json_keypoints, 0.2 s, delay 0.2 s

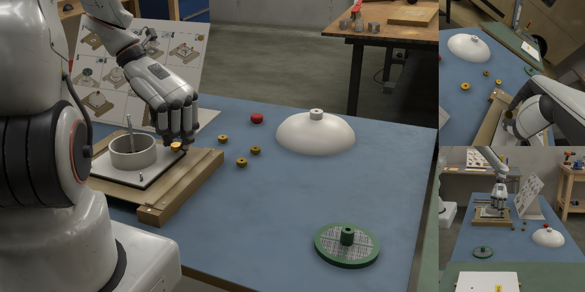R 500 105 72, 0 1 -100, -7 -100 -1, 12, tips 23 43 177, 22 88 178, 9 63 99, -14 58 88, -30 57 80. Base. Camera -228 -405 526, 77 43 -47, 46 -89 -4
{"arm": {"points": [500.3, 103.7, 191.9, 501.4, 121.2, 72.1, 499.1, 89.6, 71.7], "thumb": [23.0, 42.7, 176.7], "index": [21.7, 88.3, 178.5], "middle": [9.2, 63.0, 99.3], "ring": [-13.8, 58.0, 88.4], "little": [-30.4, 57.5, 79.5]}, "base": [0.0, 0.0, 0.000]}

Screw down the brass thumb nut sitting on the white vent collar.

{"arm": {"points": [500.0, 103.6, 191.9, 500.7, 115.8, 72.0, 499.2, 94.8, 71.7], "thumb": [3.5, 51.2, 176.3], "index": [40.3, 80.9, 178.1], "middle": [9.1, 62.9, 98.4], "ring": [-13.9, 58.0, 87.9], "little": [-30.1, 57.5, 79.7]}, "base": [-0.1, 0.2, 0.000]}
